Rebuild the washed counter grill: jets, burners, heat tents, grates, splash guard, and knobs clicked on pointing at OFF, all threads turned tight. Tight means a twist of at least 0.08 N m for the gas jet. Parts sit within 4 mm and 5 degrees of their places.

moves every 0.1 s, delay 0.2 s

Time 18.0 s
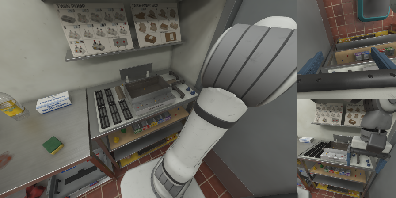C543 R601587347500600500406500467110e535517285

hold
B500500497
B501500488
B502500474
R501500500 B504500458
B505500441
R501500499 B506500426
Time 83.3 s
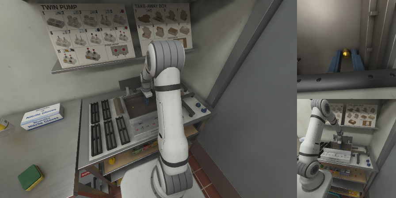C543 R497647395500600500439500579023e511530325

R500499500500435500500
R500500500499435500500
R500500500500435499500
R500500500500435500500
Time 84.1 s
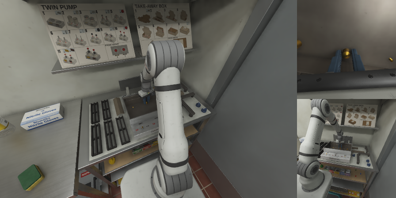C543 R497647395500600500436500423023e511530325

R500500500500435500500
R500500500500435500500
R500500500500439500477
R500500500500460500500
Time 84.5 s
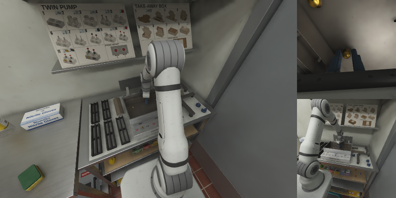C543 R497647395500600500520500402023e511530325

R500499500500483500500
hold
R500499500
hold
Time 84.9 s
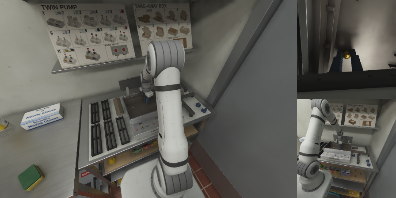C543 R497647395500600500562500422017e511530325

R500499500500504500500
R500499500500525500500
R500499500500548500500
R500499500500562500500
R500499500500565500500
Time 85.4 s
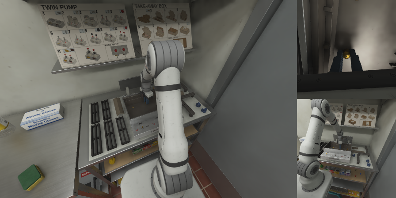C543 R497647395500600500544500410016e511530325

R500499500500565499500
R500499500500565499500
R500499500500565500500
R500499500501565500500
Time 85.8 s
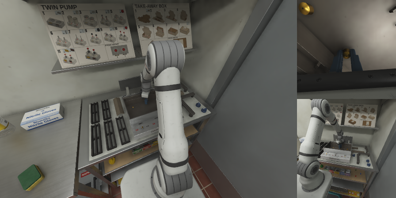C543 R497647395500600500458500409016e511530325

R500499500501565500500
R500499500500565500500
R500499500500565500500
R500499499500565500500
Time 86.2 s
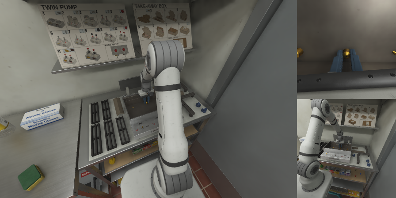C543 R497647395500600500403500476016e511530325

R500499499500565500500
R500499499500565500500
R500499500500565500500
R500499500500565500500
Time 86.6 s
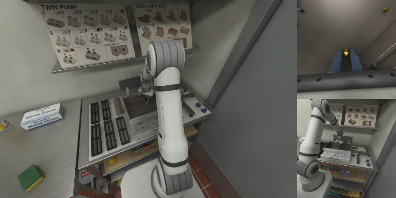C543 R497647395500600500420500560016e511530325

R500499500500565500500
R500499500500565500500
R500499500500565500500
R500499500500565499500
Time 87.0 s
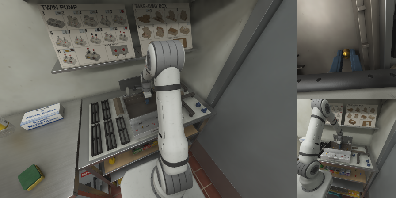C543 R497647395500600500486500599016e511530325

R500499500500565499500
R500499500500561500500
R500499500501540500500
R500499500501517500500
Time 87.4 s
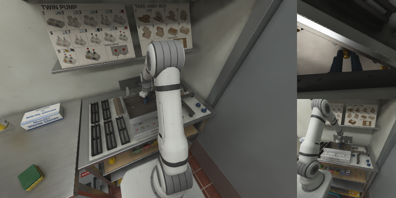C543 R497647395500600499568500573016e511530325

hold
hold
R500499500500500500500
hold
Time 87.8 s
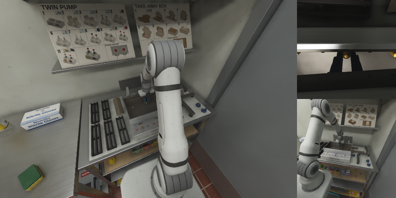C543 R497647395500600500590500544016e511530325

R500499500500500500510
R500499500500500500507
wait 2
R500500500500486500500
R500500500500463500500
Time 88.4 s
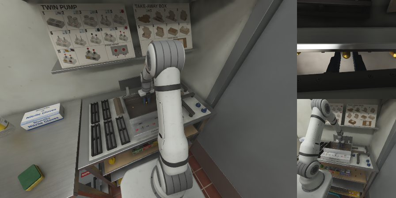C543 R497647395500600500590500544023e511530325

R500500500500444500500
R500500500500436500500
R500500500500435500500
R500500500500435500500
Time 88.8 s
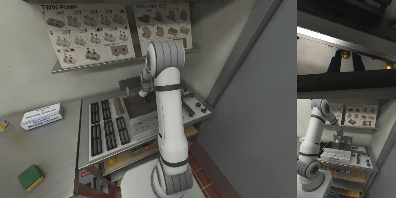C543 R497647395500600500564500577023e511530325

R500500499500435500500
R500500499500435500500
R500499500500435500500
R500499500500435500500
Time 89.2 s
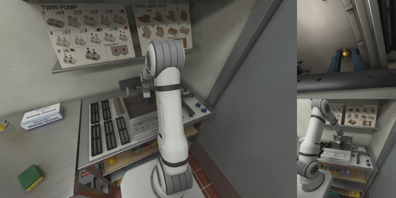C543 R497647395500600500468500595023e511530325

R500500500500435500500
R500500500500435500500
R500500500500435499500
R500500500500435499500
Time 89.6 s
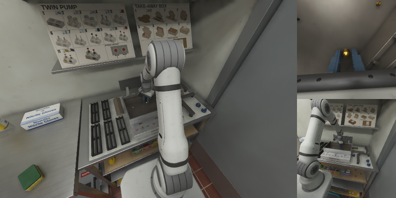C543 R497647395499600500406499535023e511530325

R500500499500435500500
R500500500499435500500
R501499500499435500500
R500499500500435500500
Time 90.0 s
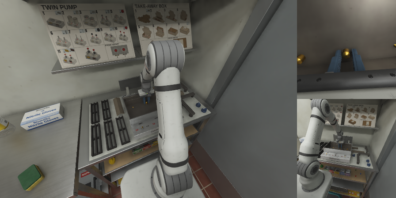C543 R497647395500600500414500449023e511530325

R500499500500435500500
R500500500500435500500
R500500500500435500500
R500500500500435500500
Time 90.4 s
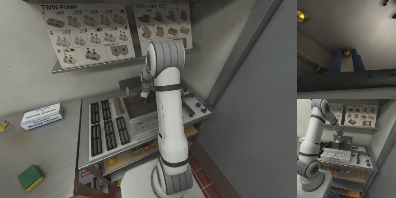C543 R497647395500600500487500401023e511530325

R500499500500449500477
R500500500500472500500
hold
R500500500
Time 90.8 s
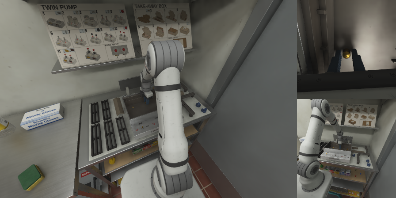C543 R497647395500600500560500420019e511530325

hold
hold
R500500500500514500500
R500500500500537500500
R500500500501556500500
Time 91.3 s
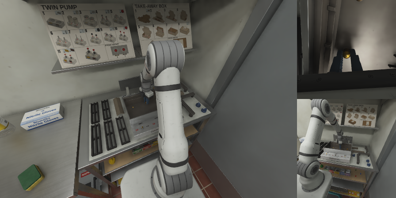C543 R497647395500600500562500421017e511530325

R500500500501564500500
R500500500500565500500
R500500500500565500500
R500500500500565500500
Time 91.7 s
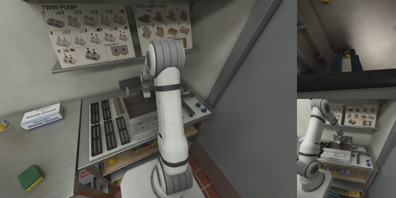C543 R497647395500600500491500400017e511530325

R500500500501565500500
R500500500501565500500
R500500500500565500500
R500500500500565500500
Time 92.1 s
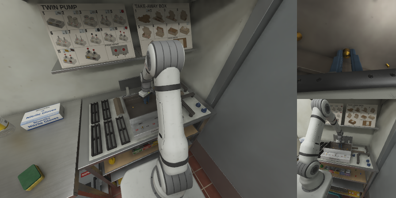C543 R497647395500600500417500445017e511530325

R500500500500565500500
R500500500500565500500
R500500500500565500500
R500500500500565500500
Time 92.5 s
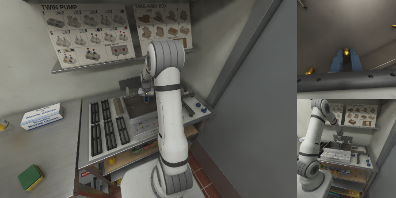C543 R497647395500600500405500530017e511530325

R500500500500565500500
R500500500500565500500
R500500500500565500500
R500500500500565500500
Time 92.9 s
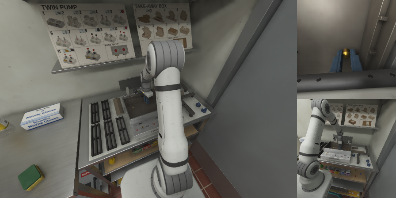C543 R497647395500600500464500593017e511530325

R500500500500565500500
R500500500500565500500
R500500500500566499500
R500500500500553499500
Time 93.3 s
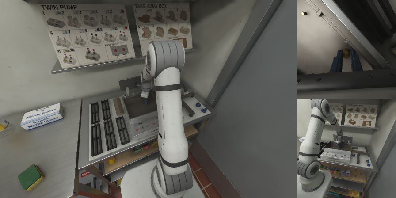C543 R497647395499600500550501587017e511530325

R500500500500529500500
hold
hold
R500500500500502500500
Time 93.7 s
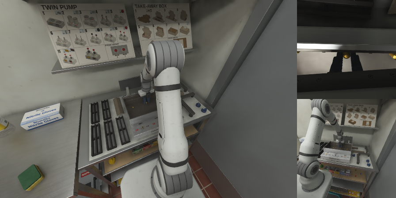C543 R497647395500600500589500545017e511530325

R500500500500503500500
R500500500500503500500
hold
hold
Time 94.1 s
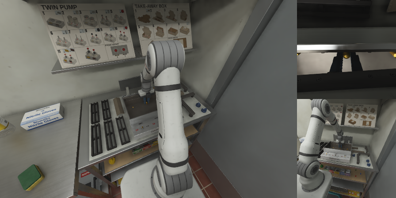C543 R497647395500600500590500543017e511530325

R500500500500500500510
R500500500500500500506
hold
hold
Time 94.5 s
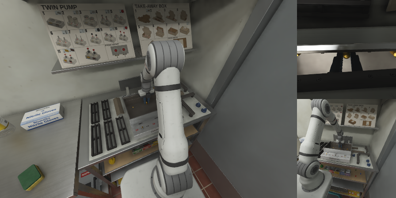C543 R497647395500600500591500542021e511530325

R500498500
R500489499
R501478499500499500500
R503470500501493501500
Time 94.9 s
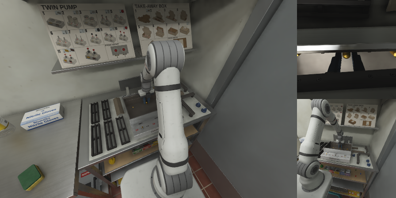C543 R497646395500600500591500542023e511530324

R506468502501486502509
R509469503501478503500
R511471505501471504500
R511474508503465505500
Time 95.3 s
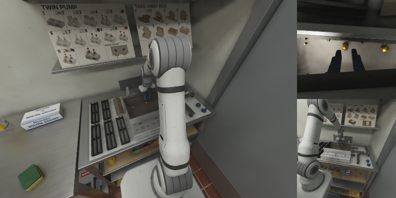C543 R499634396497600501582502557026e514526318

R511478512504462506500
R510483515505461506500
R509487517506461506500
R508491519507461505500
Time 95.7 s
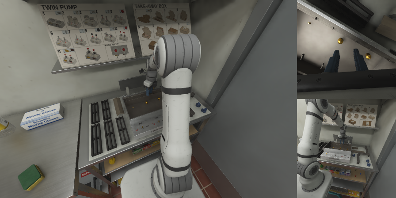C543 R504625400489599503544503590032e517525316

R508493520508461505500
R508495522509461505500
R507496522510461506500
R507497522511461505500
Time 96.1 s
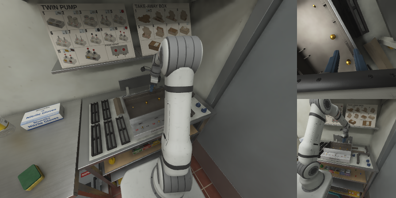C543 R507622408480598505492493599032e520527320

R507497522512461505500
R507498522513462504500
R507499522514463505500
R507501522514463504500
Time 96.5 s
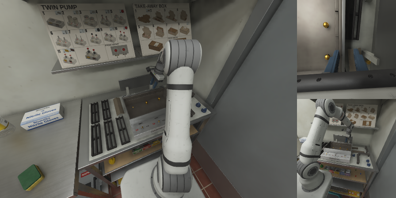C543 R510620417470595507444476580032e524531327

R508503522515463504500
R508506521517463504500
R509510519518464504500
R510513518518465503500
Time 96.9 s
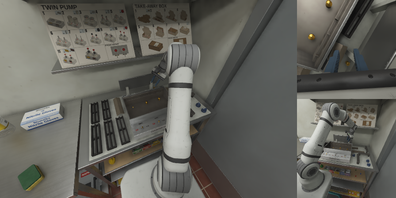C543 R513622425460591509416460536032e527536334

R511516517518466503500
R511518517518466503500
R511519516518466502500
R511520516519466502500
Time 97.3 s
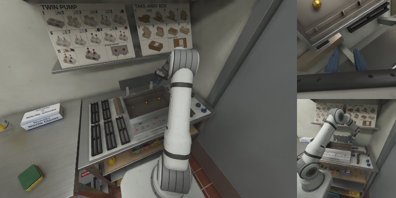C543 R517628433452587511413454483032e532543342

R510520517519467502500
R509520517520467502500
R506519518521468502500
R501517519521468503500
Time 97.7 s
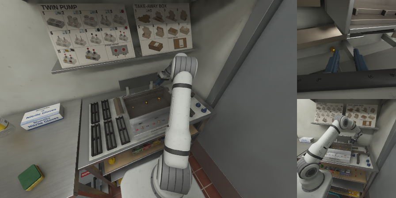C543 R521636439446583509433463435032e536552350

R497515520521469503500
R494512519520473503500
R492510516519478502500
R492506513515484502500
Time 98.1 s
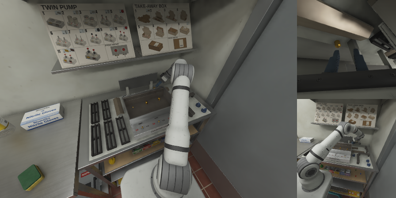C543 R521642447439579508468485407032e539564357

R493504510511488501500
hold
R499500502502498501500
hold
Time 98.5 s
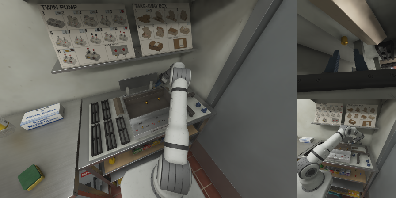C543 R519644451437577509485500401032e538568360

R500500500500500500500
R500500499
hold
hold
